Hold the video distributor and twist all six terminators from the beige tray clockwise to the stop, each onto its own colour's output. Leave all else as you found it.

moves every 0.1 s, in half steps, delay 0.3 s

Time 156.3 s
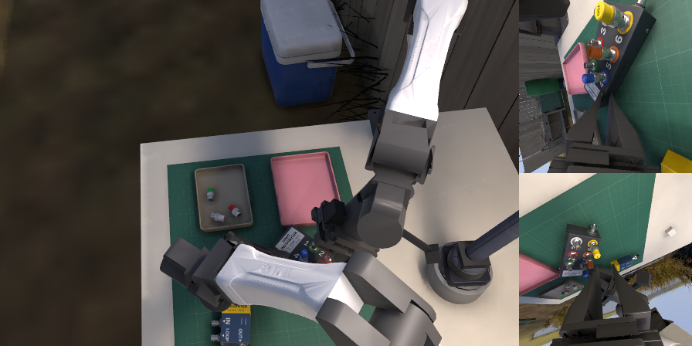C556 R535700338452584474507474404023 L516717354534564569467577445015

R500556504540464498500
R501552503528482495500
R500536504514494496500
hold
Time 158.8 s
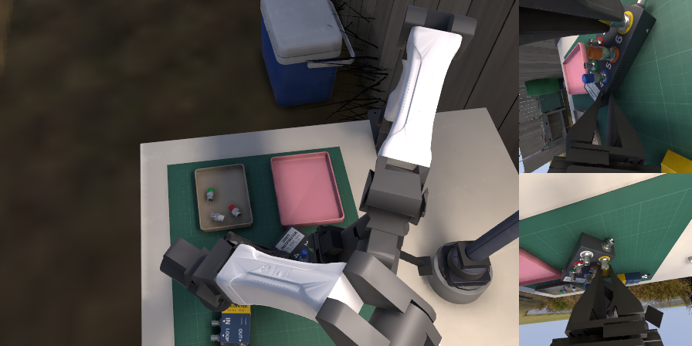C556 R535712340453588499503500400013 L516717354534564569467577445015

R499492502
R498492499501502503500
hold
hold
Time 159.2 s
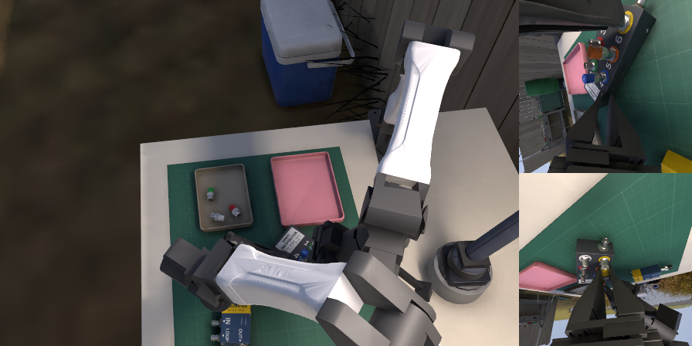C556 R535712340455588512475501403013 L516717354534564569467577445015

R500500500500500500500
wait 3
R500498500500500500510
hold
hold
R502498501
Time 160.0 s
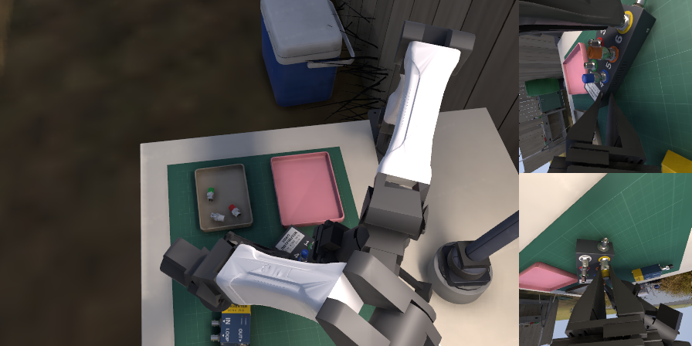C556 R535712340455588512475500403013 L516717354534564569467577445015

hold
R500482500497500501500
R498462499494500503500
R484452507477482503500
R462456522458458501500
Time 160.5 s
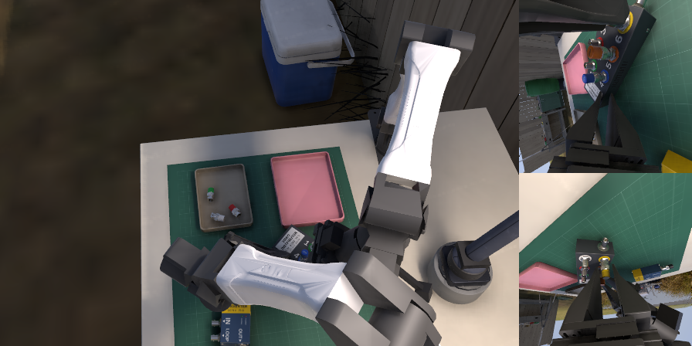C556 R535711340455588512475500403023 L516717354534564569467577445015

R444468541459438504500
R430484554475428511500
R423500564493422519500
R418508573503420523500
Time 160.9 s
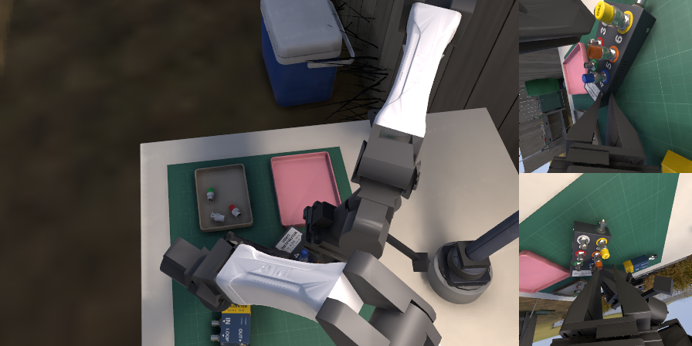C556 R530704343454588487492481402023 L516717354534564569467577445015

R415512575508422526500
R410514575511422529500
R408516579512422530500
R410520580513424529500
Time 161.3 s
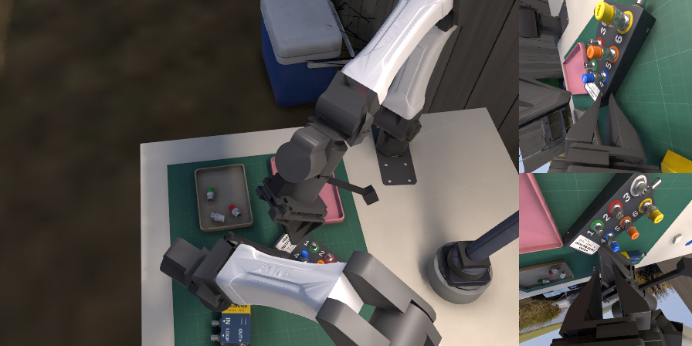C556 R512704358460581458551482416023 L516717354534564569467577445015

R411522578511424525500
R413520574505426519500
R419522569498430511500
R432524562492438502500
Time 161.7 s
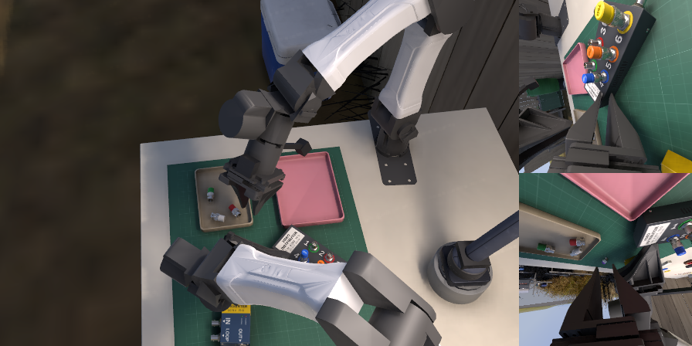C556 R496707372468579447586500448023 L516717354534564569467577445015

R453524545488456493500
R475522527488474489500
R489516515493488489500
R496510507495494493500
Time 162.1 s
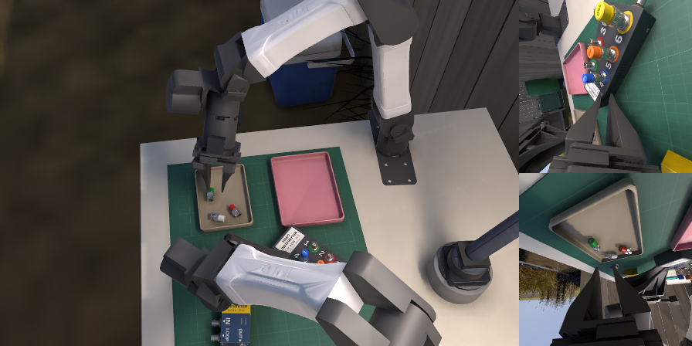C556 R481712384491576436600506493023 L516717354534564569467577445015

hold
hold
R498508499
R498518499
